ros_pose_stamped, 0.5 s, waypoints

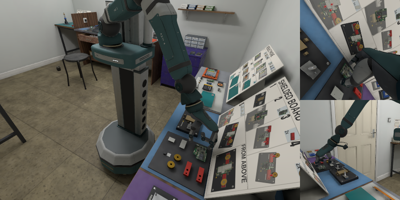R 299 628 34, 31 1 -95, -3 100 0, 36, tips 15 12 125, 15 81 126, 6 43 74. Base. Camera 712 617 483, -72 -38 -58, -49 87 4
pose: {position: {x: 0.2994, y: 0.6280, z: 0.0345}, orientation: {x: -0.015, y: 0.988, z: 0.001, w: 0.156}}
gripper: {position: 0.0357}
thumb: {thumb_x: 0.0150, thumb_y: 0.0117, thumb_z: 0.1246}
index: {index_x: 0.0151, index_y: 0.0814, index_z: 0.1255}
middle: {middle_x: 0.0062, middle_y: 0.0434, middle_z: 0.0743}
base: {forward: 0.0000, left: 0.0000, turn_left: 0.000}

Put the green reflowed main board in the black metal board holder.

pose: {position: {x: 0.2983, y: 0.6373, z: 0.0322}, orientation: {x: -0.015, y: 0.988, z: 0.001, w: 0.155}}
gripper: {position: 0.0319}
thumb: {thumb_x: 0.0150, thumb_y: 0.0141, thumb_z: 0.1245}
index: {index_x: 0.0151, index_y: 0.0790, index_z: 0.1254}
middle: {middle_x: 0.0062, middle_y: 0.0435, middle_z: 0.0738}
base: {forward: -0.0001, left: 0.0000, turn_left: 0.000}
